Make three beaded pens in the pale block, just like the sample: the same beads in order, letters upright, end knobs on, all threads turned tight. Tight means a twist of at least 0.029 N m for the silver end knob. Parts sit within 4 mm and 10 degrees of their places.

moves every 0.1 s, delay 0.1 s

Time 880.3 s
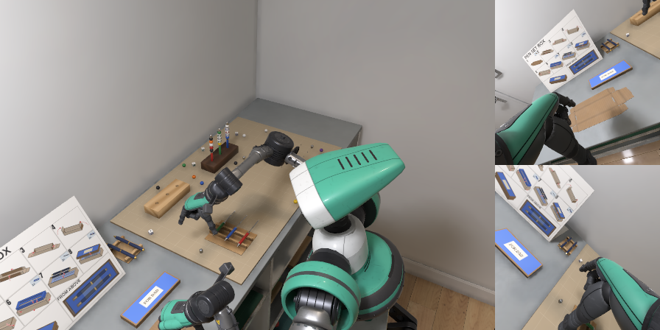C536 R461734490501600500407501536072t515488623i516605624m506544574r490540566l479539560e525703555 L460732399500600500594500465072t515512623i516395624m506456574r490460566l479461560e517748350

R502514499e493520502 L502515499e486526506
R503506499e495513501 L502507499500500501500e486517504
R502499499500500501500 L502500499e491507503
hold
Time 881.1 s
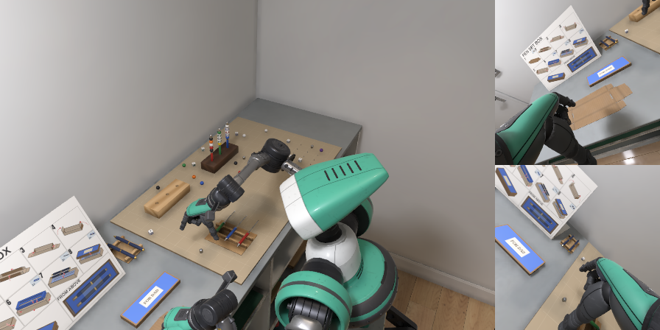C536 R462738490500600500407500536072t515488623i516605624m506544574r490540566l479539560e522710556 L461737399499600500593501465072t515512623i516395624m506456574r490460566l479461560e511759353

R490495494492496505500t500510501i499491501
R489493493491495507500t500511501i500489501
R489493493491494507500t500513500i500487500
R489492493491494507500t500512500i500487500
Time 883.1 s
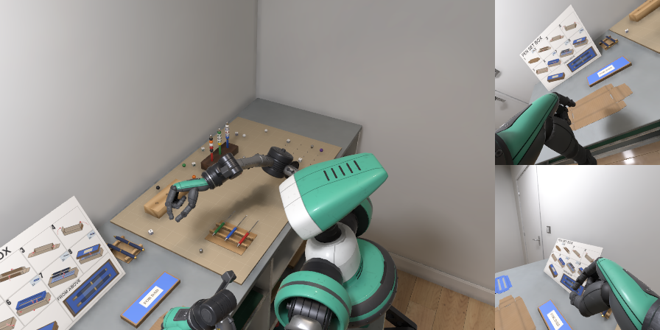C536 R448711477468570437407463507000t516537622i517555623m506544573r490540565l479539559e528727570 L461737399499600500593501465072t515512623i516395624m506456574r490460566l479461560e511759353

R505480500492494509500
R506480501492494508500
R506480502492494508500
R507480503492494509500
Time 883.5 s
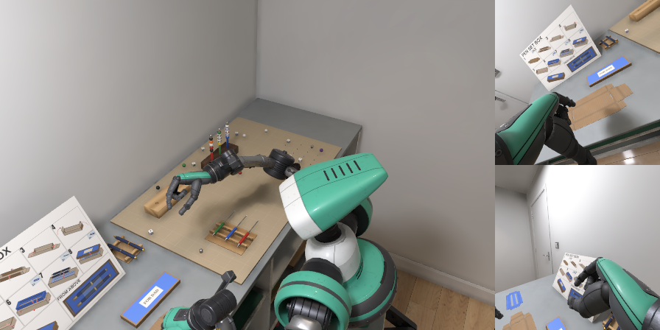C536 R449702477466558426412452504011t515528625i515565625m506544574r490540566l479539560e529731572 L461737399499600500593501465072t515512623i516395624m506456574r490460566l479461560e511760353

R508480503492494509500
R509480503492494508500
R510479504492494509500
R511480505493494509500
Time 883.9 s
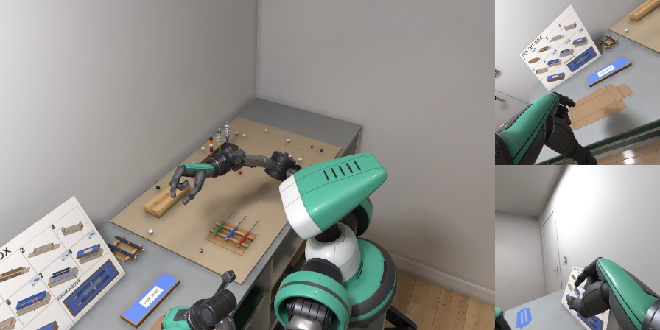C536 R453691478466542416420440502011t515528625i515565625m506544574r490540566l479539560e531734574 L461737399499600500593501465072t515512623i516395624m506456574r490460566l479461560e511760353

R513480506493494509500
R514480506493494509500
R514480507492494509500
R515481507493493509500
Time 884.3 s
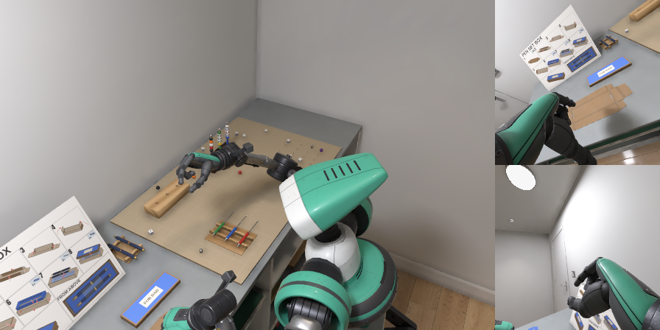C536 R459682480469529409429430502011t515528625i515565625m506544574r490540566l479539560e533738575 L461737399499600500593501465072t515512623i516395624m506456574r490460566l479461560e511760353

R516482508493493509500
R517482509493494509500
R518483510493494509500
R519483510493493510500
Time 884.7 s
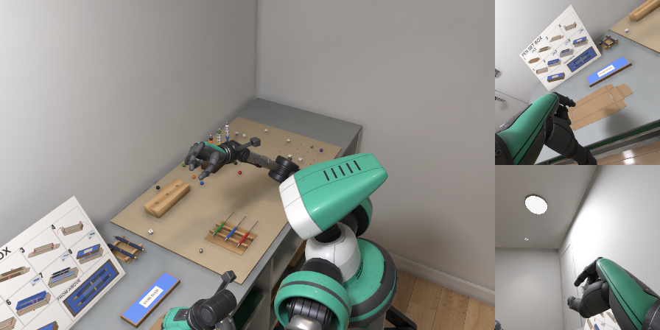C536 R466673484474515405439421504011t515528625i515565625m506544574r490540566l479539560e535741577 L461737399499600500593501465072t515512623i516395624m506456574r490460566l479461560e511760353

R519483510493493510500
R519484511493494509500
R521485512494494509500
R522486513494493510500
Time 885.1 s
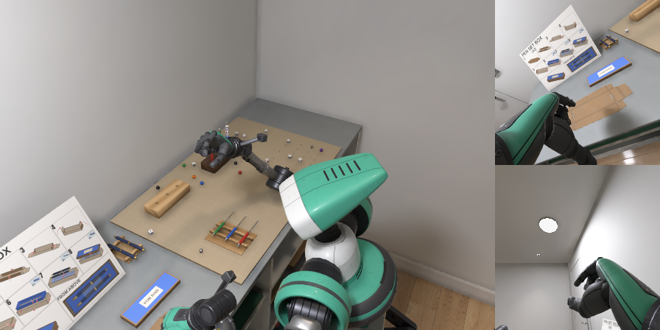C536 R474666488481503402449415507011t515528625i515565625m506544574r490540566l479539560e532751573 L461737399499600500593501465072t515512623i516395624m506456574r490460566l479461560e511760353

R521487513493493509500e487526476
R499502500501500500500
R500500501500500500500
hold
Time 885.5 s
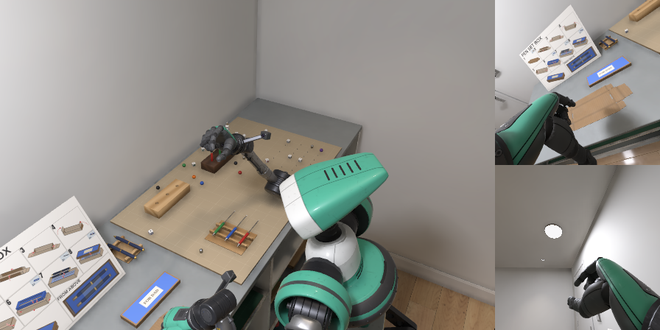C536 R479663491484500401454411507011t515528625i515565625m506544574r490540566l479539560e531754571 L461738399499600500593501464072t515512623i516395624m506456574r490460566l479461560e511760353

R498501499
hold
R500500500500500500500
Re504495505
Re506492508
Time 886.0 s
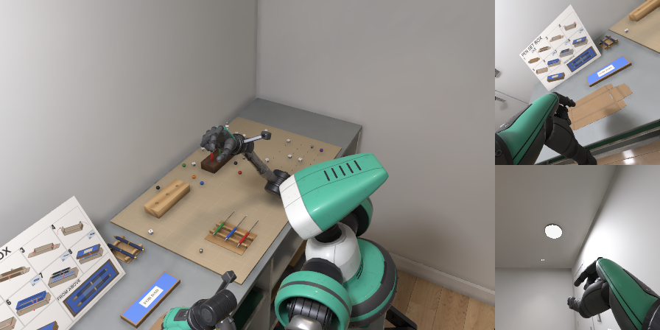C536 R478663491484500401454411508011t515528625i515565625m506544574r490540566l479539560e531754571 L461738399499600500594501465072t515512623i516395624m506456574r490460566l479461560e511760353

Re506491508
hold
hold
hold
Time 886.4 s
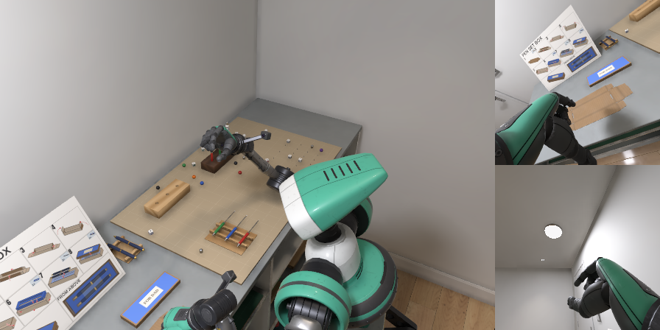C536 R478663491484500401454412508011t515528625i515565625m506544574r490540566l479539560e533751574 L461737399499600500594501465072t515512623i516395624m506456574r490460566l479461560e511759353

L500500500
R500497501499500499500
R499483507497498493500e498488501
R497468513494496488500
R499460517492495486500
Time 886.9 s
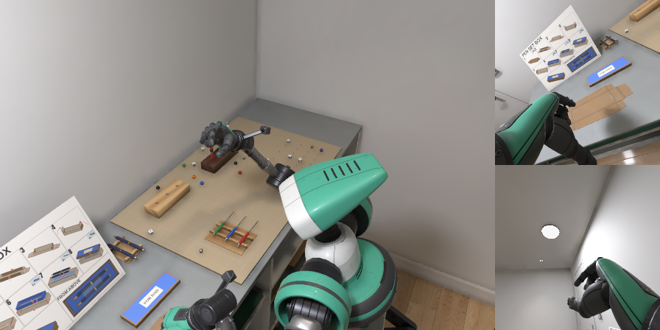C536 R478658493486498401448415509011t515528625i515565625m506544574r490540566l479539560e533749574 L461737399499600500594501465072t515512623i516395624m506456574r490460566l479461560e511759353

R502458519491495485500
R506456522490495486500
R509456524489495487500
R511458525488495488500
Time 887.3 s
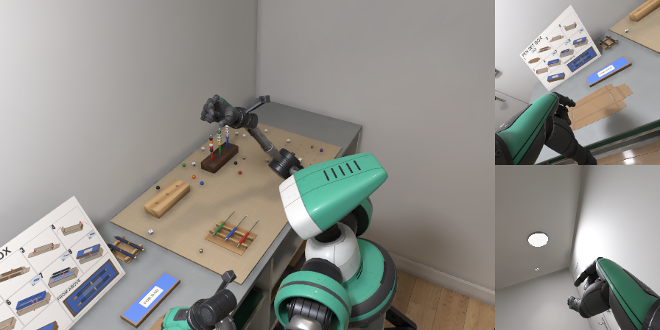C536 R479639501493486401430430515011t515528625i515565625m506544574r490540566l479539560e535734577 L461737399499600500593501465072t515512623i516395624m506456574r490460566l479461560e511759353

R513459526487495490500
R516460527486494491500
R518462528486493491500
R519465530486493492500
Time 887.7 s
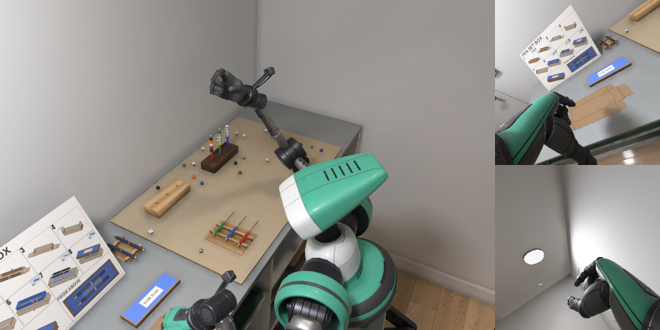C536 R486621513498468405419445520011t515528625i515565625m506544574r490540566l479539560e540724580 L461737399499600500593501465072t515512623i516395624m506456574r490460566l479461560e511759353

R519467532486493492500
R519470535486493493500e518487507
R520473537485493494500
R519477540485493494500
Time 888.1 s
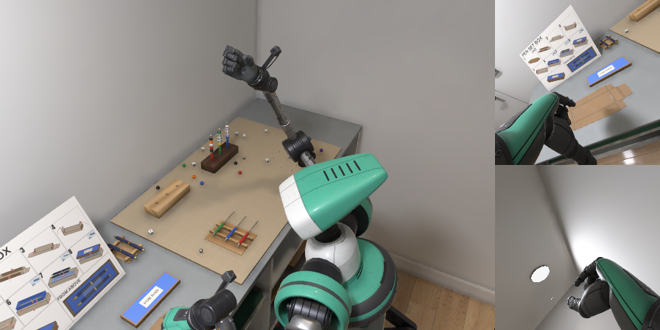C536 R494606528503449414411459521011t515528625i515565625m506544574r490540566l479539560e547717582 L461737399499600500593501465072t515512623i516395624m506456574r490460566l479461560e511759353

R518481541485493495500
R518483541484492497500
R520483540483492499500
R522484541483492500500
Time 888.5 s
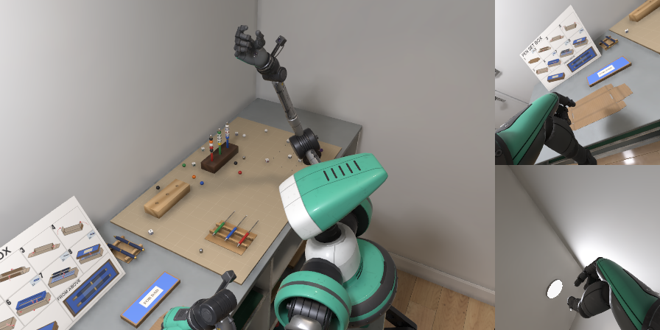C536 R502597546509430429406470518011t515528625i515565625m506544574r490540566l479539560e553716584 L461737399499600500594501465072t515512623i516395624m506456574r490460566l479461560e511759353

R524485540483493501500
R524487540483493502500
R524488539484492503500
R523490540484492503500
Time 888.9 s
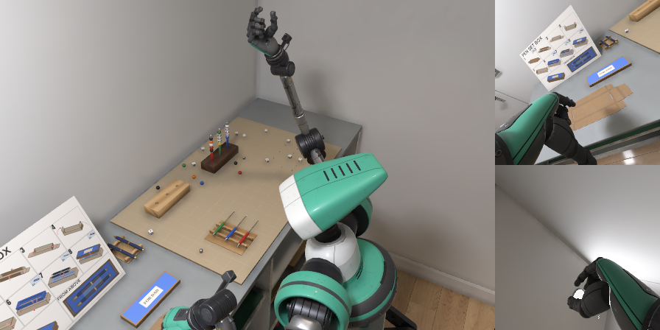C536 R513590565517415451405473515011t515528625i515565625m506544574r490540566l479539560e559717587 L461737399499600500593501465072t515512623i516395624m506456574r490460566l479461560e511759353

R523491540483493503500
R523493539483493503500
R523495539483493503500
R522497539483493503500
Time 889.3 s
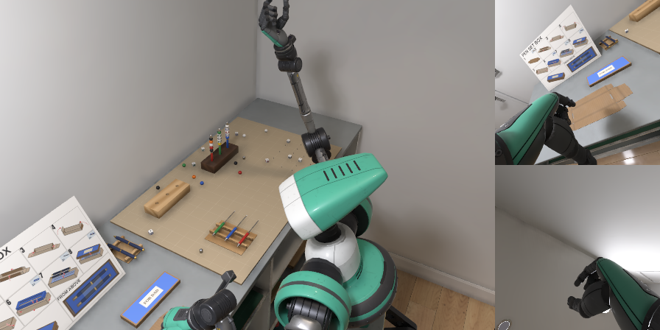C536 R523586583525406476405472511011t515528625i515565625m506544574r490540566l479539560e564717588 L461737399499600500593501465072t515512623i516395624m506456574r490460566l479461560e511759353

R521499539483492504500
R519501539483492504500
R518503538483492503500
R518505536483492503500e518499501
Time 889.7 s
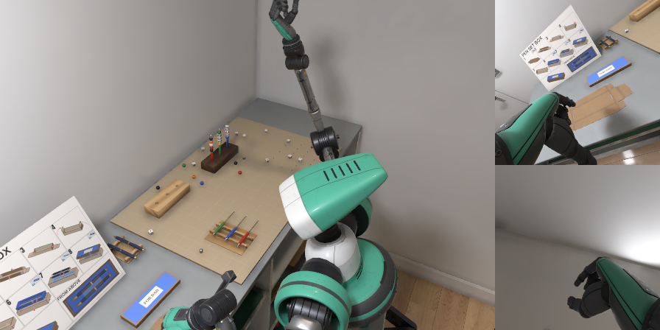C536 R532586601531405503405469508011t515528625i515565625m506544574r490540566l479539560e573716589 L461737399500600500593501465072t515512623i516395624m506456574r490460566l479461560e511759353

R518506536483493503500e514500501
R515508535484492502500
R514510533484492502500
R512512532483492502500
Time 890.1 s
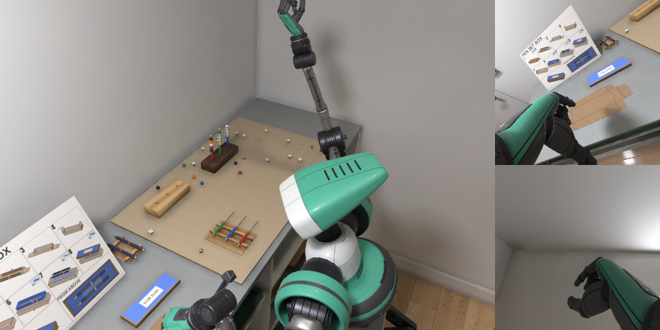C536 R540589618533411530406467505011t515528625i515565625m506544574r490540566l479539560e580716590 L461737399499600500593501465072t515512623i516395624m506456574r490460566l479461560e511759353

R510513531483491503500
R508514529484491503500
R507515527484491502500
R505516524484491502500
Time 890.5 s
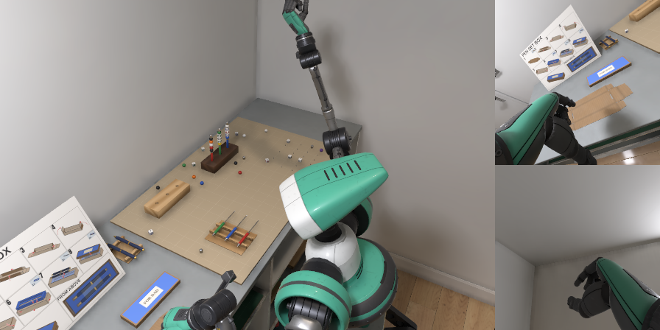C536 R544596632531422555407464501011t515528625i515565625m506544574r490540566l479539560e584716590 L461737399500600500593501465072t515512623i516395624m506456574r490460566l479461560e511759353

R503516520485492502500
R502510512491495501500
hold
hold
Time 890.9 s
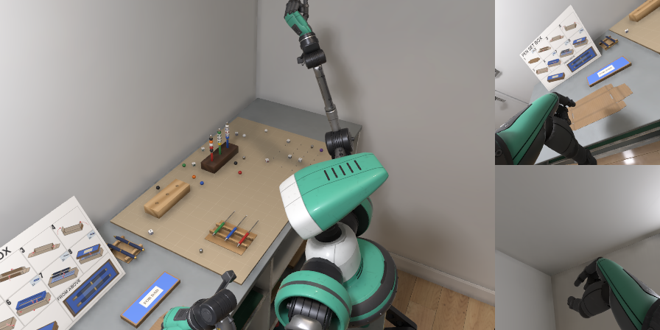C536 R545602640526434570407462498011t515528625i515565625m506544574r490540566l479539560e587717590 L461737399499600500593501465072t515512623i516395624m506456574r490460566l479461560e511759353

hold
hold
hold
R500499500
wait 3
R499507506493495502500 L496495506504502501500t500495501i500505501e500497498
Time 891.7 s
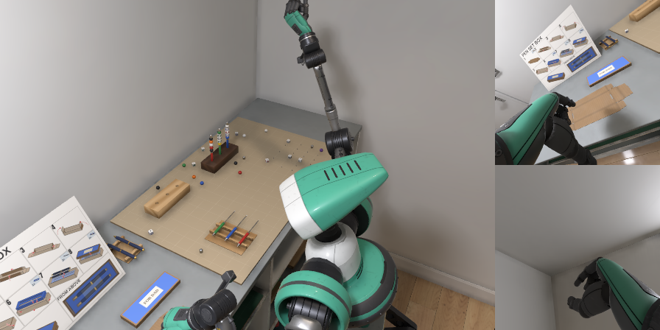C536 R545601640526434570407462499011t515528625i515565625m506544574r490540566l479539560e587717590 L461737399499600500593501465072t515512623i516395624m506456574r490460566l479461560e511759353

R497516513487491503500 L491491513509504503500t500489501i500511501e503494496
R495520515485490503500 L487488518512505504500t500489501i500512501
R494520514485490503500 L486486521514506505500t500487500i500513500
R492520512484490503500 L485485523516506505500t500488500i500513500
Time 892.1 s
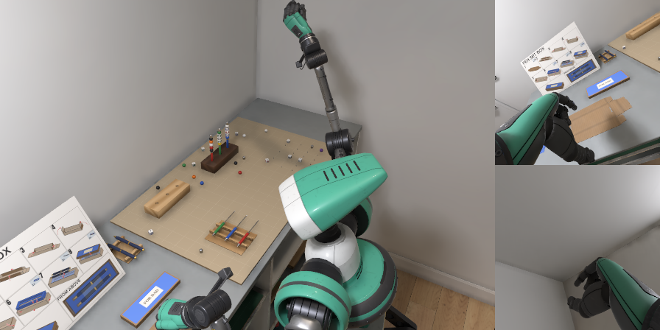C536 R543609646519449584409458494011t515528625i515565625m506544574r490540566l479539560e587718590 L456733406496599514591510460055t515501624i516406625m506456574r490460566l479461560e511757352

R491521510484490503500e503499500 L483485523517506505500t500487500i500513500
R489521508485490503500e504499500 L482485524517507505500t500486500i500513500
R489522507485491503500 L483485524517507506500t500488500i500512500e493505505
R487523506484491503500 L483485524517506506500t500490500i500512500
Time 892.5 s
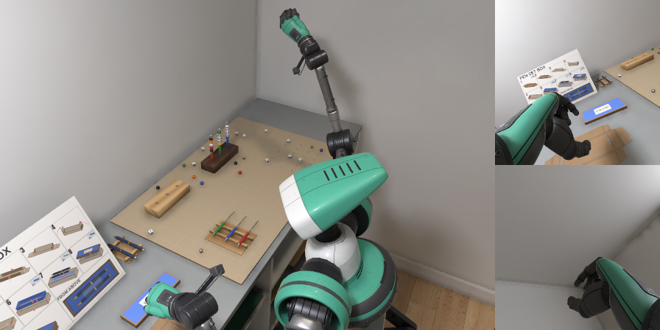C536 R538619650507470595413452492011t515528625i515565625m506544574r490540566l479539560e588718590 L449726417491592538585526455032t515486624i516423625m506456574r490460566l479461560e510756352

R486523504484491503500 L482485525517507506500t500491500i500510500
R486523502484491504500 L482485524517507506500t500491500i499504500
R486524501484492504500 L483485524517506506500t500499500i499501500
R485525501483493503500 L483485525518506505500t501491498i501511497m500500499r500499499l500499499
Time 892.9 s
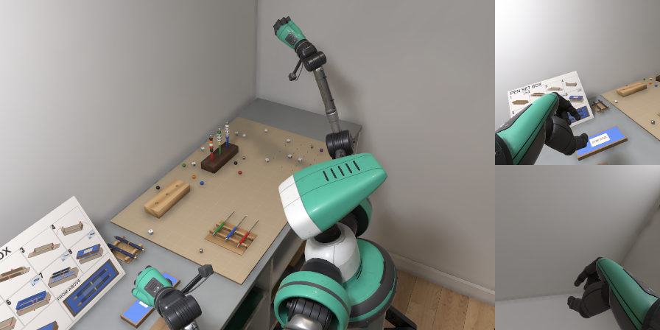C536 R531631652495494600416446493011t515528625i515565625m506544574r490540566l479539560e588720590 L441719428489580560578544455015t515475624i515433625m506456574r490460566l479461560e507757354

R485525500483493503500 L482486525517507505500t500499500i500502500m501500500r500499500l500499500
R484526498483494503500 L482486527517507506500t500491498i501508498m500500499
R484526497483495504500 L483486531517506506500t502477492i503519492m500500497r500500498l500500498
R484526496483495504500e501500500 L486488538516506507500t500498500i500501500m499500500r500501500l500501500
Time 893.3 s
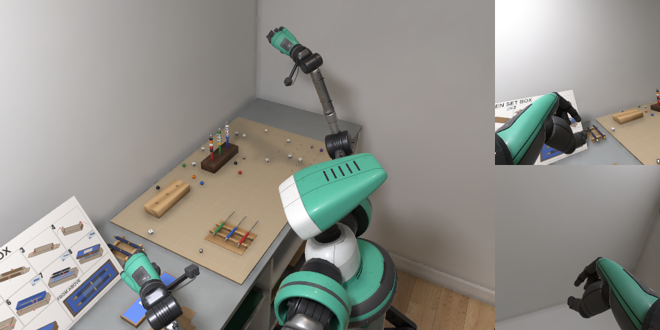C536 R524643652485518597420440499011t515528625i515565625m506544574r490540566l479539560e588721590 L434712441491562578569560460007t515469623i516439624m507457573r490459566l478460559e503756356

R484527496482495503500e502500500 L490490544513506507500t501490497i501509497m500500499r500500498l501500499e478506518
R485527495482496503500 L499494549507503506500t499512504i498487505m500500502r500500502l501500501
R484528494482497503500 L509500551501501505500
R486529493482499503500 L520507549494498504500m500500502l500500501
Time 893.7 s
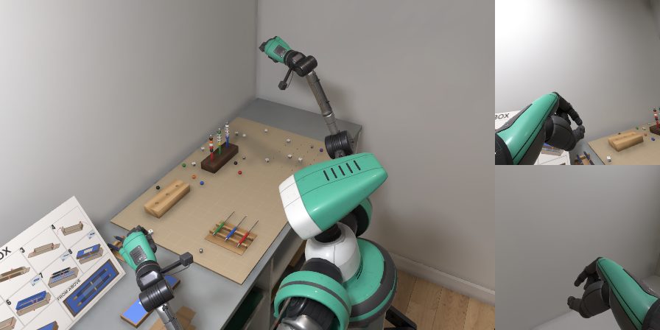C536 R518654649478539589422438509011t515528625i515565625m506544574r490540566l479539560e588721590 L430708458492550586562570464000t516461621i517446622m506457573r490460565l479461558e495756362

R486528492482499504500 L527512545488496503500
R486528491482500504500 L530514538485495502500
R486528491482501503500 L530515534484494501500
R486529491482502502500 L529516531483493501500
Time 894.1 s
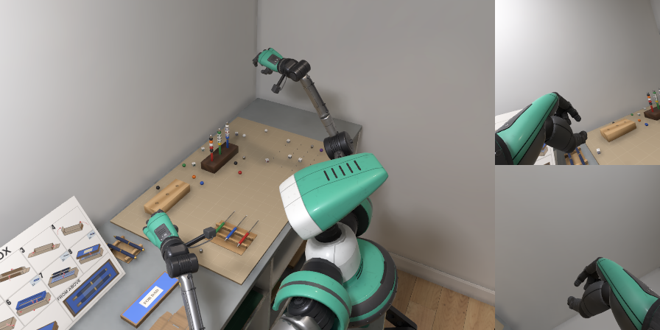C536 R510670645474563574426438527011t515528625i515565625m506544574r490540566l479539560e587722591 L442714478486564575561566455011t515472625i515435626m506456575r490460566l479461559e488751366

R486530491482503502500 L528516530483493501500
R488530490482504503500 L528515530483493500500
R488530489482504503500 L529515531482493500500
R489530490482505502500 L529515531482494501500
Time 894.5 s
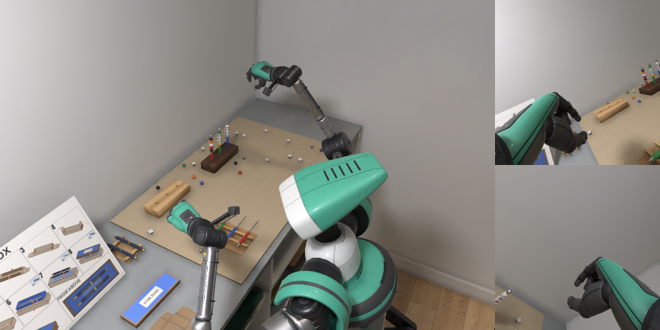C536 R504683640475579555431445547011t515528625i515565625m506544574r490540566l479539560e586724591 L453722491478581555566553447011t515472625i515435626m506456575r490460566l479461559e477748380

R489530490483507502500 L529516530483494501500
R490530489484508502500 L528517530483493500500e484471553
R491531489484509502500e500501500 L528516530482493500500e489467556
R491531490484510502500 L528516530482494500500e495471559
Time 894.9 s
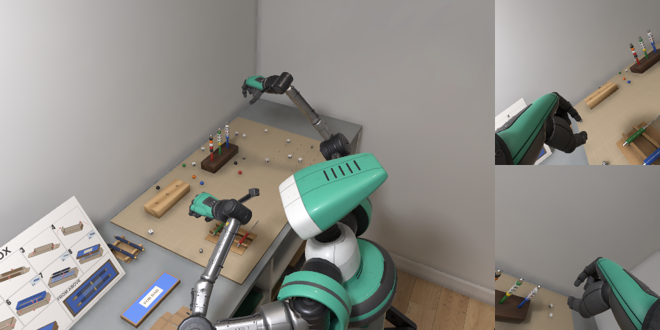C536 R500698635476590537438457566011t515528625i515565625m506544574r490540566l479539560e585726592 L466730503474592529572539442011t515472625i515435626m506456575r490460566l479461559e468739402

R492531490485510502500 L529517530483494500500e501470556
R492532489486511501500 L529517527483494500500e507463549
R494531490487512501500 L529518523483494501500e513460545
R495531490487513501500 L530519518483493500500e518462543
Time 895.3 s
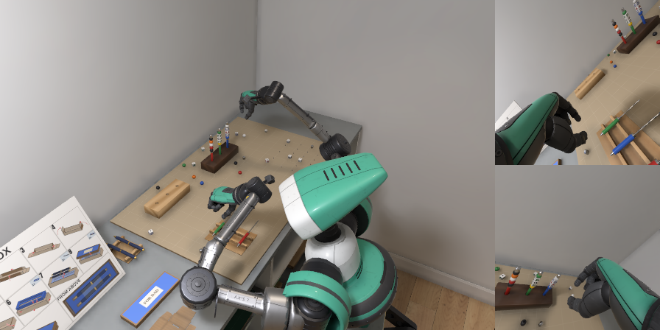C536 R496712630478596520452472583011t515528625i515565625m506544574r490540566l479539560e584727592 L478738515472596502577524441011t515472625i515435626m506456575r490460566l479461559e468725426

R496532490488514501500 L530519513483493500500e521467540
R496533490489514501500 L531519507484494500500e524470535
R496533490490515501500 L530519502484494500500e524474530
R498532490491516501500 L527517498486495500500e524478526
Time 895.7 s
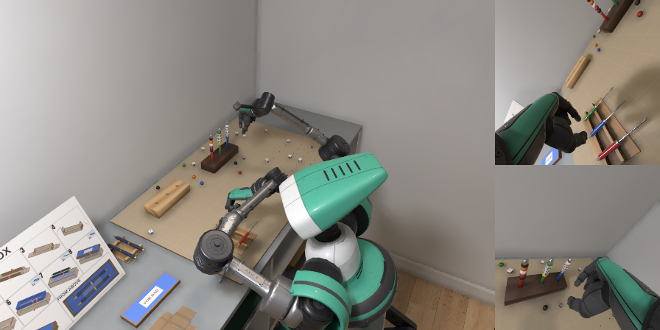C536 R494727625479598507472487595011t515528625i515565625m506544574r490540566l479539560e584729592 L492746519472593475583510445011t515472625i515435626m506456575r490460566l479461559e477710444

R499534491492516500500 L524516496488496500500e519486520
R500533491493517500500 L518511495491496499500e517486514
R501530491494516501500 L513508496494497499500e515486509
R501518494497510501500 L507504498497499500500
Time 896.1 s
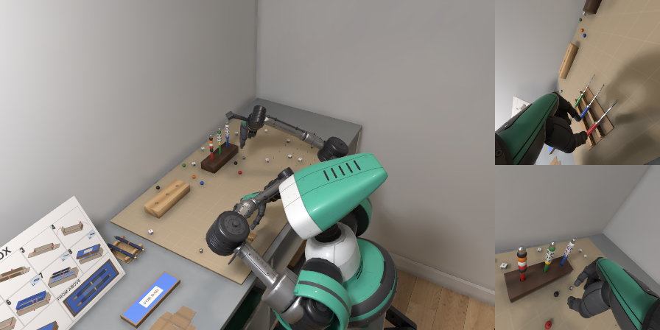C536 R494741621479598501497498600011t515528625i515565625m506544574r490540566l479539560e583731592 L501752516475587458587501450011t515472625i515435626m506456575r490460566l479461559e487702453

hold
R500500500
hold
hold
R500499500
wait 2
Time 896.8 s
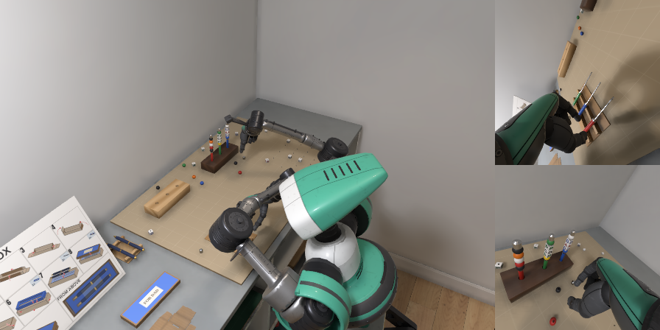C536 R494745620479598501502500600011t515528625i515565625m506544574r490540566l479539560e583732592 L502753516475587457587500450011t515472625i515435626m506456575r490460566l479461559e489700454

R497508501 L496507497e499497496
R493517503 L491514494e496499493
R492521504499500499500 L490517493e494503494
R492520504 L493517495500500499500e494505496
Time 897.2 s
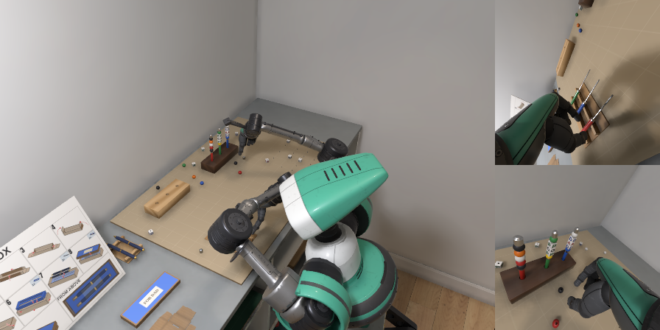C536 R492749621479598501502500600011t515528625i515565625m506544574r490540566l479539560e583732592 L500757515475587457587500450011t515472625i515435626m506456575r490460566l479461559e488699452

R494515503 L496514497
R497511502 L499510497
R499505501 L500505498
R499501500
